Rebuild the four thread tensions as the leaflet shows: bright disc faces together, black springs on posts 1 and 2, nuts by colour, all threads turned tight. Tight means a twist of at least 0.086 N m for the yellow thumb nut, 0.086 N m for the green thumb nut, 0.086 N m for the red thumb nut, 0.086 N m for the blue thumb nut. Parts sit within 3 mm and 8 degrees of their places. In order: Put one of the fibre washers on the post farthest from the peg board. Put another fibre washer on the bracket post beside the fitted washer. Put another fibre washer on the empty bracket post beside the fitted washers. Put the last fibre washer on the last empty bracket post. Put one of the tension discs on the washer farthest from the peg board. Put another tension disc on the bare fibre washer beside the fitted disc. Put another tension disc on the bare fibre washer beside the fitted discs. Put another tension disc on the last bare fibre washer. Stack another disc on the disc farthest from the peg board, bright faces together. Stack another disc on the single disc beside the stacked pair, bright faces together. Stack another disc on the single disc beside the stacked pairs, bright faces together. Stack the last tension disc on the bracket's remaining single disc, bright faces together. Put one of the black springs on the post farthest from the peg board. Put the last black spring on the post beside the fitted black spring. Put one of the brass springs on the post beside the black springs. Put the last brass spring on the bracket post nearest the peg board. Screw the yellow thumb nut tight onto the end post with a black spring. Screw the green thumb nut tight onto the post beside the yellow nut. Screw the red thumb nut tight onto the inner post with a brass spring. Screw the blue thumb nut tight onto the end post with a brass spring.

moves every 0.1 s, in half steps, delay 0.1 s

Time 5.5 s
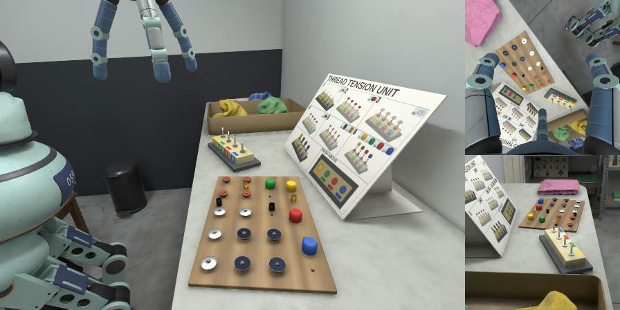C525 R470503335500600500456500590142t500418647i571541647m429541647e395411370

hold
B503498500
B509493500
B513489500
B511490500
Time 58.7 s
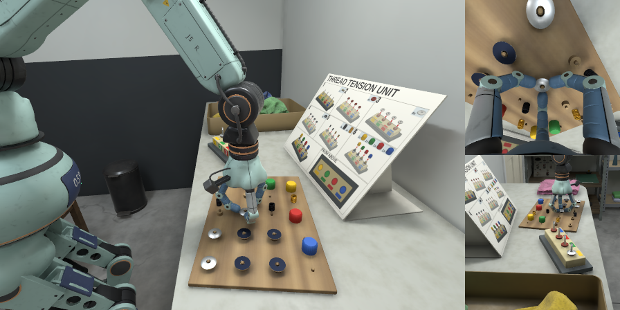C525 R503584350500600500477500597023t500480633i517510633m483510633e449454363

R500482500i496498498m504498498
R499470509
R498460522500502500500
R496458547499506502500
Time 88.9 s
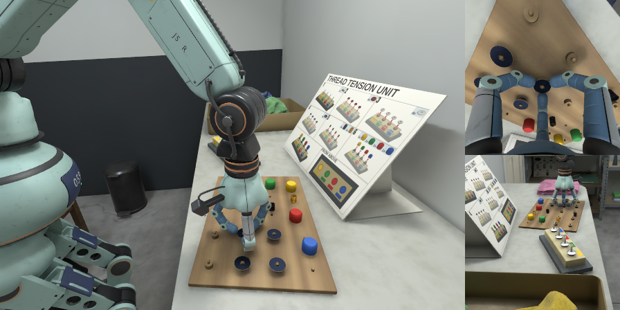C525 R502584332500600500486500599025t500479633i517510633m482510633e448455354

Rt500500499i498499498m502499498
Rt500502498i495497496m505497496
R500500500
R500488500t500502498i496498497
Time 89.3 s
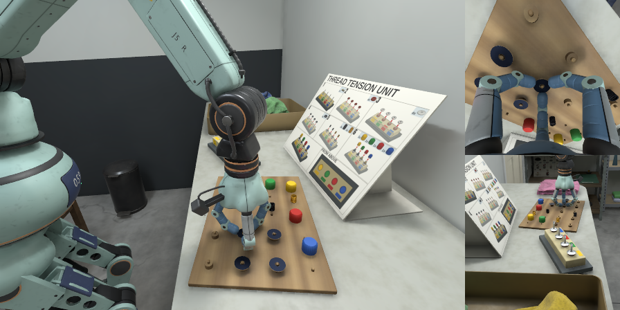C525 R502584332500600500486500599023t500479633i516509633m483510632e448455354

R499478502m502498499
R498472515500502500500
R495470535
R493472564499504502500
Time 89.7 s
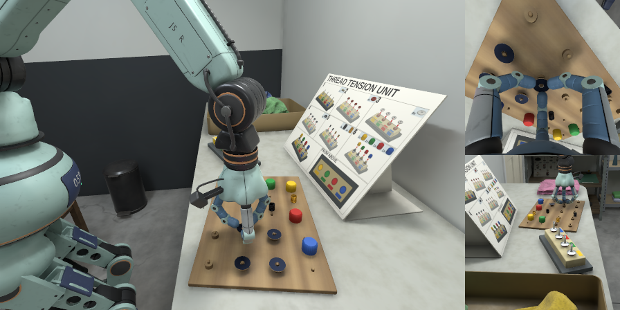C525 R501579334500600500487500599021t500480632i515509632m484509632e447452355

R489474592501506503500
R487474610502506501500
R487476619500504500500i498498499
R486478624500504500500
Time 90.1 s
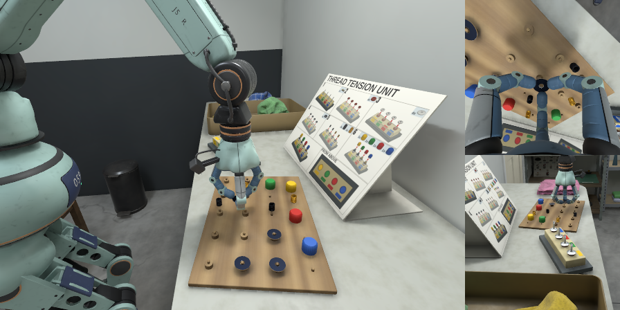C525 R499573352500600500491500600021t500480632i515509632m484509632e444445366

R486478621502506501500
R486480621502506501500
R484480623502506501500
R486482624502506501500
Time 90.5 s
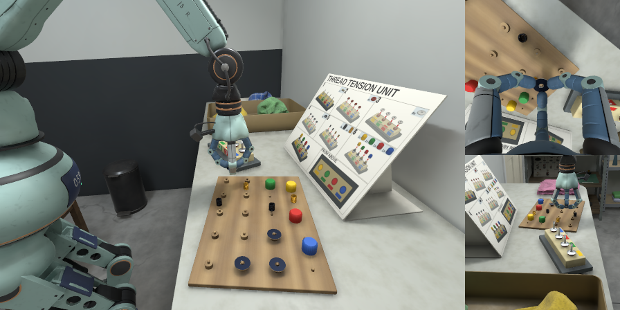C525 R496569380500600499495501600021t500479632i515509632m484508632e439439380

R486482624502506501500
R486484624500506500500
R486484621500504500500
R486486624502504501500i499497499
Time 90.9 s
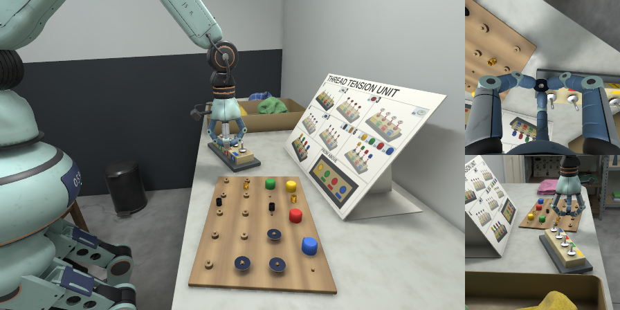C525 R492564410500600499500501600021t500479632i515509632m484508632e434438397

R486486624502506501500
R486488624502506501500
R486492621503504499500
R488498606503506499500
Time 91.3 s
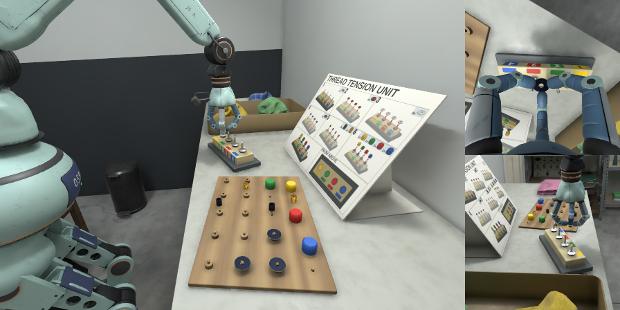C525 R489562434499600499503501600021t500479632i515508632m484508632e432440406

R490504584
R493510552500504500500
R496516526
R501512510503502499500
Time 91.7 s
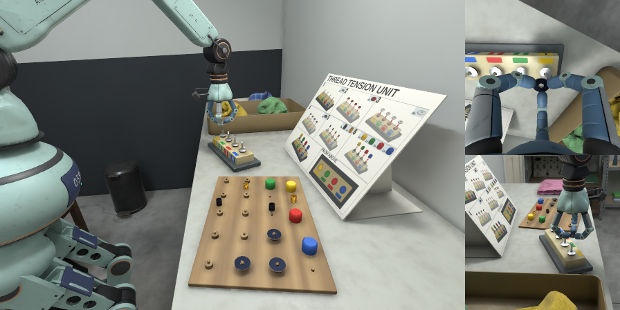C525 R487562453500600499507501600021t500479632i515508632m485508632e431445415

hold
hold
R498502499
hold
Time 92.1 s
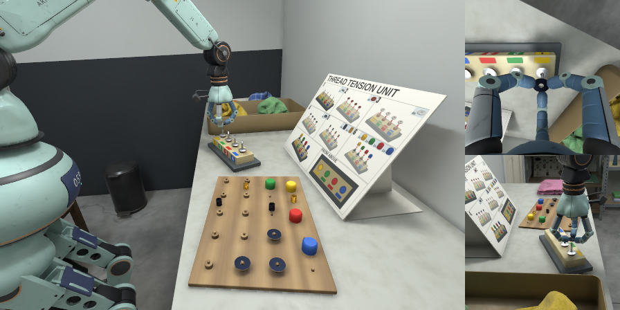C525 R487564454500600500508500600021t500479632i515508632m485508632e432446416

hold
hold
R502500501
R501502503
R499506502
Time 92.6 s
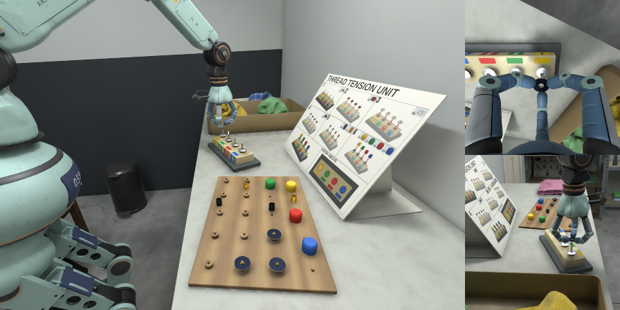C525 R487564454500600500508500600021t500479632i515508632m485508632e432446416

R499508502
R502510501
R503510502
R502506501
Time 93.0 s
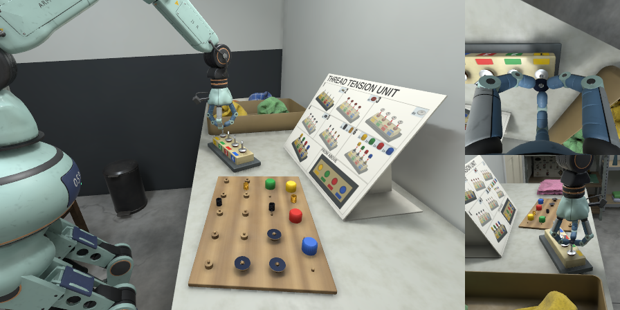C525 R487566455500600500508500600021t500479632i515508632m485508632e432447416

Rt500503499m501498499
hold
hold
R500510500
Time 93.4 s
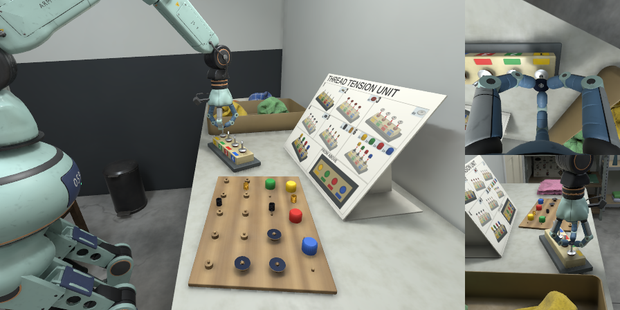C525 R487567455500600500508500600021t500479632i515508632m484508632e433448416

R500518500
R500524500
R500526500
R500520500
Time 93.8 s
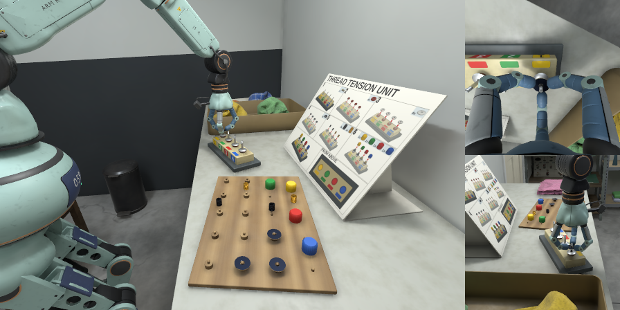C525 R487572455500600500508500600021t500479632i515508632m484508632e434451417

R500512500
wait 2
Rt500502499i499498499
Rt500501500i500499500m500499500
Rt500499500i501501500m499501500
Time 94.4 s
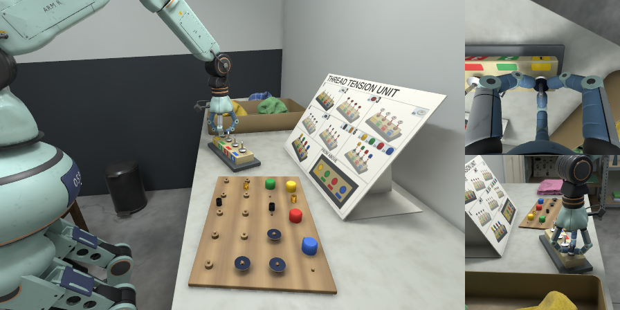C525 R487573455500600500508500600021t500479632i515508632m484508632e434452418

R500498500t500497500i503502500m497502500
R500488500t500494500i505503500m495503500
R501474498i507504500m494504500
R500462496
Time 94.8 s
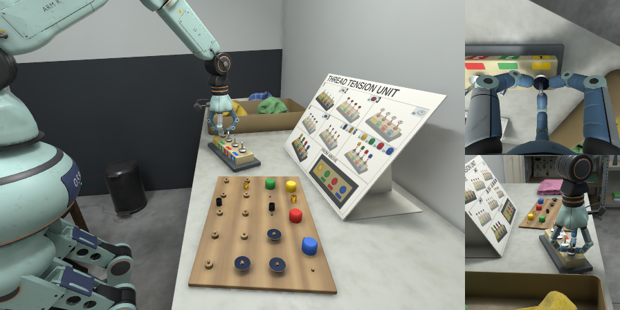C525 R487571455500600500508500600029t500475632i519510632m481510632e434451417

R502456489500502500500i504503501m497502501
R507462467500504500500
R515476439499506502500
R523488411499506502500m499501500
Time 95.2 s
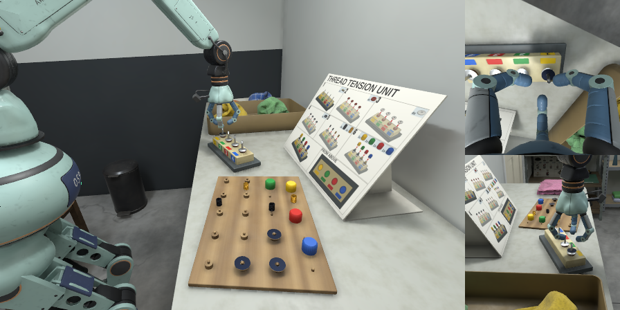C525 R488563449500600500510500599037t500473632i523513633m477513633e432445414

R526494391500506500500
R528498380500506500500
R527500378498506499500
R529504379498506499500
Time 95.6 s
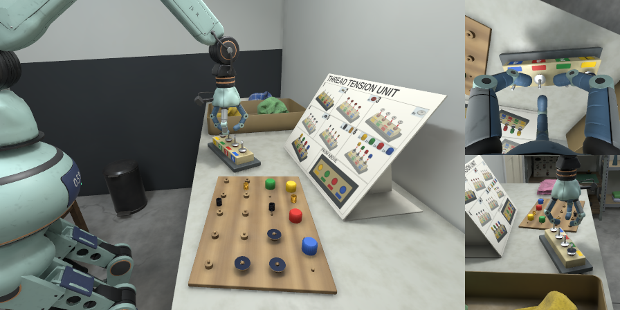C525 R494562425500600500515500599038t500473632i524514633m476514633e434440403

R528506380499506502500
R528508380499506502500
R528510380498506499500
R529510379498506499500
